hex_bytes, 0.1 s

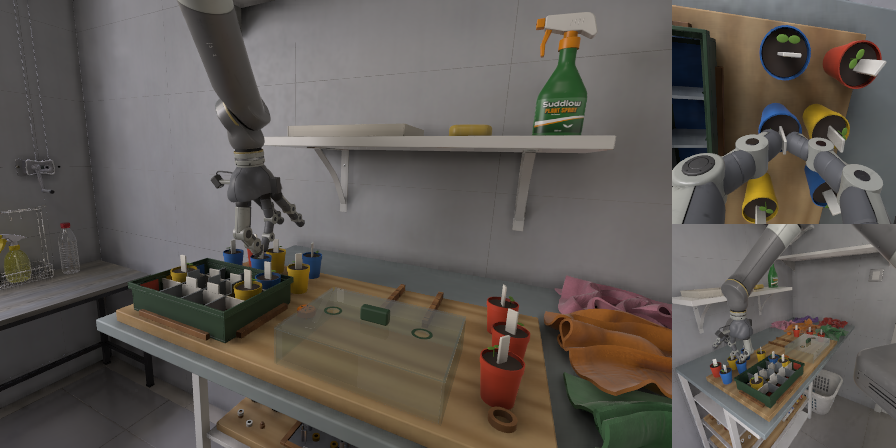R -161 192 722, 7 99 15, 41 -16 90, 1, tips 0 -14 176, 30 125 157, 0 11 178, -30 125 157. Base. Camera 294, 1 19 98, 100 -3 0

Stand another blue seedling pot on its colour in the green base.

8048017E1800800800FFF8008008008007F480C8007EE7EF8007F180B800800800
